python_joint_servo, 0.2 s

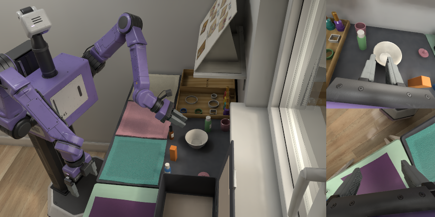R joints 170 -1 -7 119 18 -59 8, 427 -284 889, 0 0 -100, 0 100 0, 94. L joints 140 20 32 116 -107 -62 -42, 598 178 867, 79 21 -58, 26 -97 0, 26. Torso joints 591. Base. Camera 1075 -710 1829, -41 63 -66, 87 49 -7
right.servo_j([2.960, -0.009, -0.117, 2.076, 0.315, -1.036, 0.140])
right.gripper.move(0.094)
left.servo_j([2.445, 0.346, 0.554, 2.033, -1.869, -1.088, -0.727])
left.gripper.move(0.026)
torso.move(0.591)
base.move(0.000, 0.000, 0.000)

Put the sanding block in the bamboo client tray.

right.servo_j([2.961, -0.008, -0.117, 2.075, 0.316, -1.038, 0.141])
left.servo_j([2.399, 0.217, 0.655, 1.954, -1.742, -1.110, -0.744])
base.move(0.000, 0.000, 0.001)
